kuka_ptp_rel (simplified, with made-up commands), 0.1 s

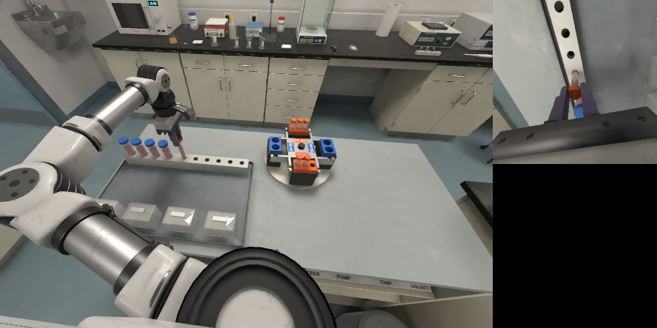R joints -76 98 89 87 82 91 80, 719 306 144, 1 0 -100, -100 1 -1, 20. Torso joints 674. Base. Head 6 50. Camera 247 8 611, 64 7 -77, 11 -99 0

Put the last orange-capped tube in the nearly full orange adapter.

PTP_REL {A1 0.16, A2 1.09, A3 -1.01, A4 -0.26, A5 -1.01, A6 1.10, A7 -0.14}
GRIP(0.0)
